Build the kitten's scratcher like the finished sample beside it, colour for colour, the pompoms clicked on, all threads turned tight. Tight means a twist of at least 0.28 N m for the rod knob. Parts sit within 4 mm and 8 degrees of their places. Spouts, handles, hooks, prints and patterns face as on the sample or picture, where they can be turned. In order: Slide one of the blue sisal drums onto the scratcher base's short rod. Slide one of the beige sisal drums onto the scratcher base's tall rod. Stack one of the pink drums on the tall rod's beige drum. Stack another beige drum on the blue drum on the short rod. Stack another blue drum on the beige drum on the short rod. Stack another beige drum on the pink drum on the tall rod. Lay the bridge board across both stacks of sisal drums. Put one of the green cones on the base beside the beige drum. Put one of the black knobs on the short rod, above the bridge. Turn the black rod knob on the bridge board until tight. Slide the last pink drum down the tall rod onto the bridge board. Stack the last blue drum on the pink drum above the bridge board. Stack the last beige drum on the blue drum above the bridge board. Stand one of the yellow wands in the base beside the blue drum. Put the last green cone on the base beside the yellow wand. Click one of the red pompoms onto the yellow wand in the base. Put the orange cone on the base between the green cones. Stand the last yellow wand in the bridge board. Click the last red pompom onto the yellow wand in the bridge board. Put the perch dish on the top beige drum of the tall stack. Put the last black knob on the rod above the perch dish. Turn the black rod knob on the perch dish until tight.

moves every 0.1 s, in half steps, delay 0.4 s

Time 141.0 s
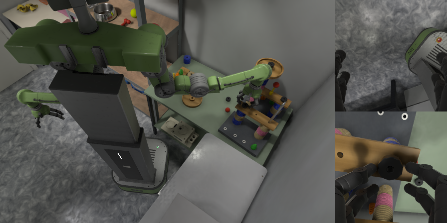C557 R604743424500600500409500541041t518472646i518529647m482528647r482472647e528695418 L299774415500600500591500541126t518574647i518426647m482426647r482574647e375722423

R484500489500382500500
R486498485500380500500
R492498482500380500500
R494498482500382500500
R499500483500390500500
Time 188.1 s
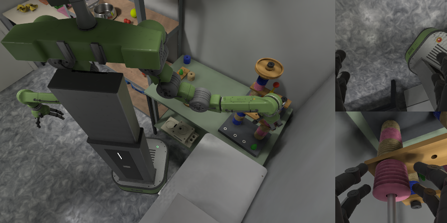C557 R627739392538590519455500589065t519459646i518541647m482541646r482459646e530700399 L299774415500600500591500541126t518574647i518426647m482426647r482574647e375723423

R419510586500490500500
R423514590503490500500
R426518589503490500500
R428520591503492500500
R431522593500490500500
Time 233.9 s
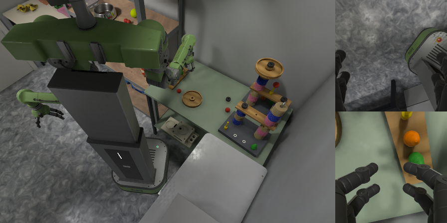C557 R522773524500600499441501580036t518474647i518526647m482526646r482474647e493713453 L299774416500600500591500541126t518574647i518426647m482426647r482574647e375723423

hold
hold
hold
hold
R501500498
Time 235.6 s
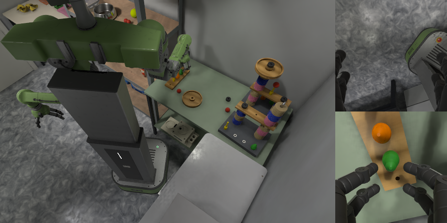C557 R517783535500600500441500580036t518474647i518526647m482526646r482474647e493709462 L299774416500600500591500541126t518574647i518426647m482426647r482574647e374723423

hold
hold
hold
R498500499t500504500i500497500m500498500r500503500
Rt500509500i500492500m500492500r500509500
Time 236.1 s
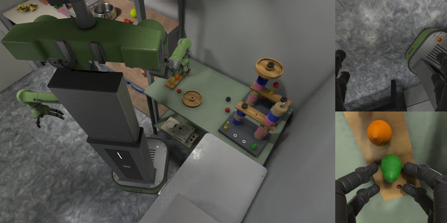C557 R517789535500600500441500580036t518474647i518526647m482526646r482474647e494709464 L299774416500600500591500541126t518574647i518426647m482426647r482574647e374723423

R501502498t500513500i500488500m500488500r500512500
R501502498t500503500i500493500m500489500r500511500
Rt500507497i500490496m500494497r500507497
Rt500514493i500480491m500488493r500513493
Rt500520491i500473487m500483490r500518489
Rm500486493r500514492
R500496497t500521491i500472488m500489495r500511495
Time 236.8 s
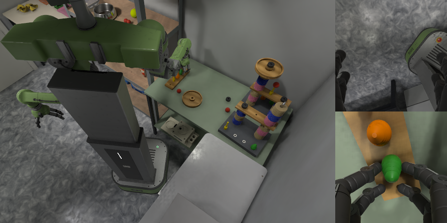C557 R517789535500600500441500580027t518480648i518522648m482516647r482484647e494709464 L299774416500600500591500541126t518574647i518426647m482426647r482574647e374723423

R500478497t500521492m500489496
R501454493
R509436471
R517432443
R524440420
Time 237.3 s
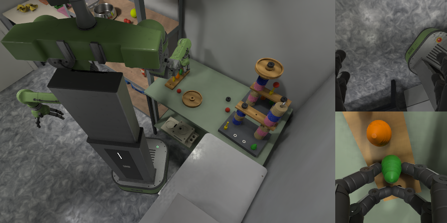C557 R517790535500600500441500580024t518481647i518521646m482506641r482495641e494709464 L299774416500600500591500541126t518574647i518426647m482426647r482574647e375723423

R528450406
R533462397497500500500
R534468395
R534474395
R536476394
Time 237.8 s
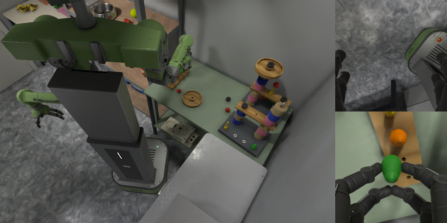C557 R520776526500600501441499580024t518481647i518521646m482506642r482495641e492714453 L299774416500600500591500541126t518574647i518426647m482426647r482574647e374723423

R539478393
R539480393
R539482393497504500500
R539482393497510500500
R540484395497520500500
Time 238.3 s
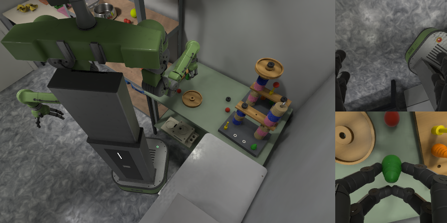C557 R529767499500600501441499580024t518481647i518521646m482506642r482495641e489719434 L299774416500600500591500541126t518574647i518426647m482426647r482574647e375723423

R542486396498530499500
R543488395498534499500
R544490393497534500500
R546490394497534500500
R546492394497534500500
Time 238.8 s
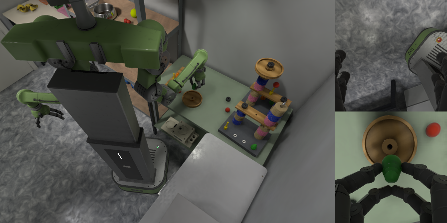C557 R538762473500600501446499584024t518481647i518521646m482506642r482495641e485720421 L299774415500600500591500541126t518574647i518426647m482426647r482574647e375723423

R547492396497536500500
R549494397497536500500
R553496398498534499500
R553496398498534499500
R555498399498534499500
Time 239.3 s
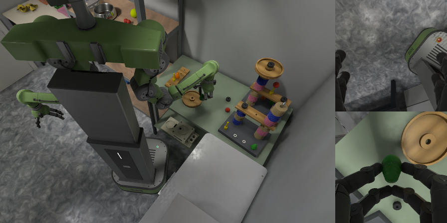C557 R549760447500600501473499596024t518481647i518521646m482506642r482495641e483719416 L299774415500600500591500541126t518574647i518426647m482426647r482574647e375723423

R559500400497534500500
R562502403497534500500
R565504406498534499500
R568508411498536499500
R574514416498534499500
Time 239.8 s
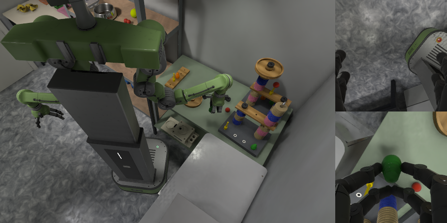C557 R562758421500600501504499600024t518481647i518521646m482506642r482495641e489718414 L299774415500600500591500541126t518574647i518426647m482426647r482574647e374723423

R581522427498524499500
R586530442498514499500
R584540472498508499500
R574550500
R548552515
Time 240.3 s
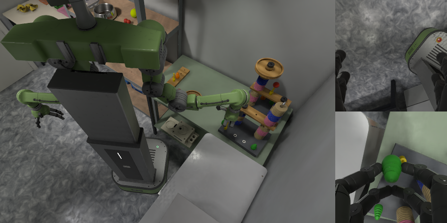C557 R579760398499600501533500594024t518481647i518521646m482506642r482495641e506716408 L299774415500600500591500541126t518574647i518426647m482426647r482574647e374723423

R522544514
R505526510
hold
hold
hold
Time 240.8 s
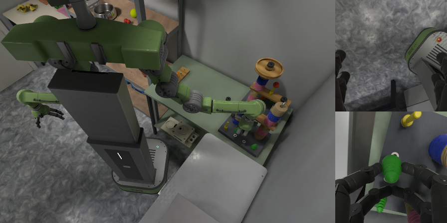C557 R598771391499600500540500592024t518481647i518521646m482506642r482495641e523711405 L300774415500600500591500541126t518574647i518426647m482426647r482574647e374723423

hold
hold
hold
hold
R496498502
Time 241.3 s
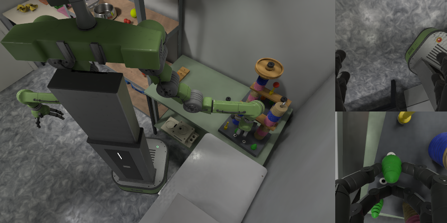C557 R599775393500600500540500592024t518481647i518521646m482506642r482495641e523712405 L299774415500600500591500541126t518574647i518426647m482426647r482574647e375723423

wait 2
R500498500
R500510500
R500528500
R498540499498500499500
R500536500
R500528500
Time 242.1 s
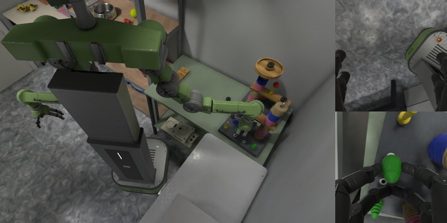C557 R599775393500600500540500592024t518481647i518521646m482506642r482495641e523712405 L299774415500600500591500541126t518574647i518426647m482426647r482574647e375723423

R500518500
R497510500
Re503492500
R497502500
hold
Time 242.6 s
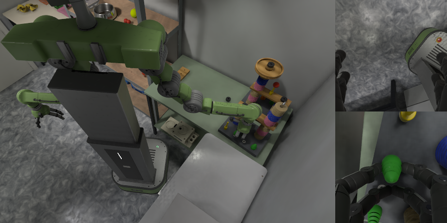C557 R599783393500600499540501592024t518481647i518521646m482506642r482495641e523712405 L299774415500600500591500541126t518574647i518426647m482426647r482574647e375723423

hold
R500504500t500529485i500460478m500478486r500523486
R500508500502500501500t500537478i500451468m500469477r500532477
R499510502t500537477i500450467m500468476r500532476
R499510502t500538477i500449466m500467476r500532476
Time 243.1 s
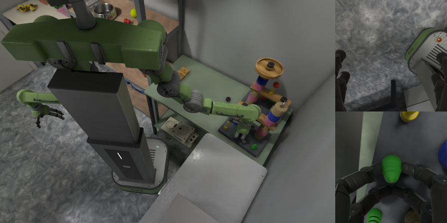C557 R599784392500600499540500592024t518481647i518521646m482506642r482495641e523712405 L299774415500600500591500541126t518574647i518426647m482426647r482574647e375723423

R499512502t500537478
R499512502
R499514502
R499518502
hold
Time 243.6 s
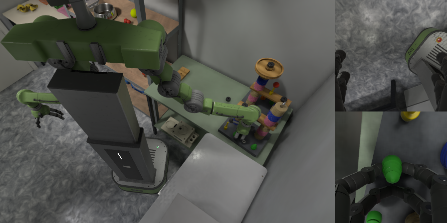C557 R599786392500600500540500592023t518482646i518521646m482505641r482496641e524712405 L299774415500600500591500541126t518574647i518426647m482426647r482574647e375723423

hold
hold
R499508502
R499500502
R499498502
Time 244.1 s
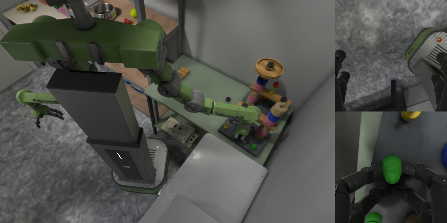C557 R599787392500600500540500592023t518482646i518521646m482505641r482496641e525711405 L299774415500600500591500541126t518574647i518426647m482426647r482574647e375723423

hold
hold
hold
Rt500520491i500470487m500482490r500518490
R499498502t500499500i500499500m500499500r500501500
R499496502i500501500m500501500r500499500
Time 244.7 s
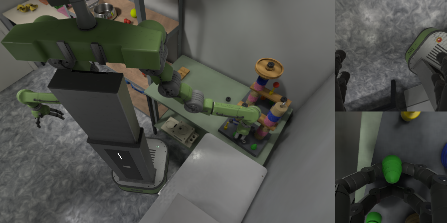C557 R599787392499600500540500592023t518482646i518521646m482505641r482496641e524712405 L300774415500600500591500541126t518574647i518426647m482426647r482574647e375723423

Rt500499500i500501500
Rt500499499i500501499m500501499r500499499
Rt500499500i500502500m500502500r500498500
Rt500494500i500506500m500512503r500487503
Ri500505500m500514504r500485504
Rt500497500i500502500m500513503r500486503
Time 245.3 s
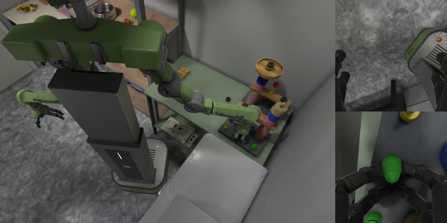C557 R599786393500600500540500592029t518479646i518523647m482508642r482493642e524712405 L299774415500600500591500541126t518574647i518426647m482426647r482574647e375723423

R498496499t500499500m500509502r500491502
R498480499t500499500m500506501r500494501
R497460500m500504501r500496501
R492436501
R480422502
R454420508m500501500r500499500
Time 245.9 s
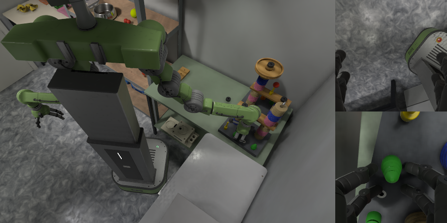C557 R599786393500600500540500592038t518474647i518528646m482523646r482477646e524712405 L299774415500600500591500541126t518574647i518426647m482426647r482574647e375723423

R426428519500498500500
R409442538498494496500
R409452557495490493500
R415464572495488493500
R423472584497488492500
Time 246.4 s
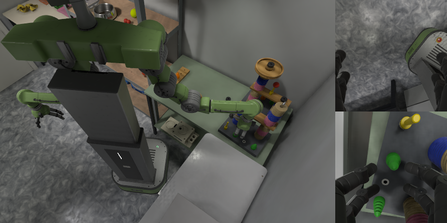C557 R595771393501600500540500592039t518473647i518528646m482527646r482473646e519713406 L299774415500600500591500541126t518574647i518426647m482426647r482574647e375723423

R428482591497488492500
R428486594498488490500
R429492595498486490500
R432496595498486490500
R432502595498488490500
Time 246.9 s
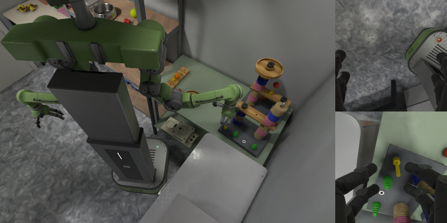C557 R574759407508600497532500595039t518473647i518528646m482527646r482473646e495719412 L299774415500600500591500541126t518574647i518426647m482426647r482574647e375723423

R434506596498488490500
R432508597499488492500
R434510596501488490500
R431514593501488490500
R428518591501486490500
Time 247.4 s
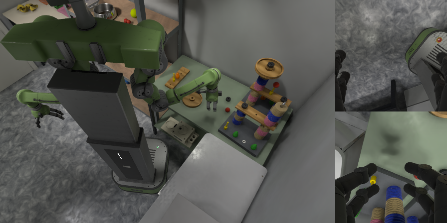C557 R556757431518598495522501598039t518473647i518528646m482527646r482473646e476721413 L299774415500600500591500541126t518574647i518426647m482426647r482574647e375723423

R423522587499486489500
R423524584500486487500
R423528584502486489500
R427534585502484489500
R432542586502484489500
